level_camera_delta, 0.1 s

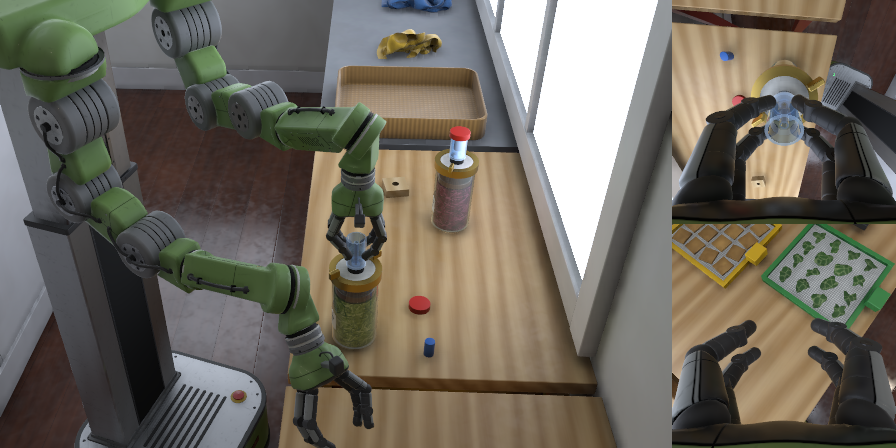R 13 998 754, 38 78 -50, -80 0 -60, 60, tips 18 -38 147, 18 38 147, -18 38 147, -18 -38 147. L 39 880 1081, 0 100 0, -100 0 0, 16, tips 20 15 145, 18 -17 146, -18 -14 146, -18 16 146. Base. Camera 1111, 0 61 80, 100 0 0

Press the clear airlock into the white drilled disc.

R500500500500500500501t500500500i500500500m500500500r500500500 L500499500500500500502t500501499i500498499m500498499r500501499 B500500500
